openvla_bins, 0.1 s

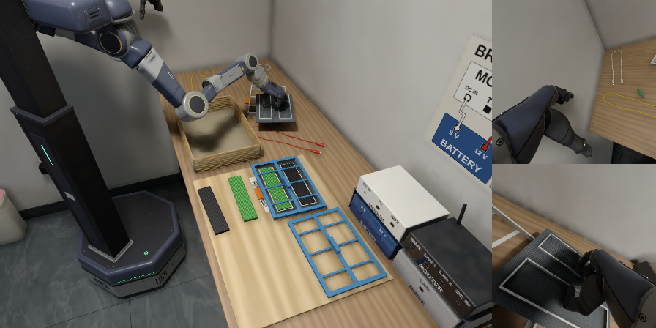R 122 -236 1359, 2 74 67, 100 0 -3, 17, tips 17 24 107, 18 68 108, 6 45 62, -10 43 56, -22 42 51. L -400 -642 1355, 0 74 68, -47 60 -65, 96, tips 15 12 123, 21 -106 124, 4 -106 125, -13 -107 122, -28 -104 102. Base. Camera 804, 0 -73 -68

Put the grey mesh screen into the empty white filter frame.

129 129 129 128 130 129 5 128 128 128 128 128 128 128 128 128 128 128 128 128 128 128 128 128 128 128 128 128 255 128 128 128 128 128 128 128 128 128 128 128 128 128 128 128 128 128 128
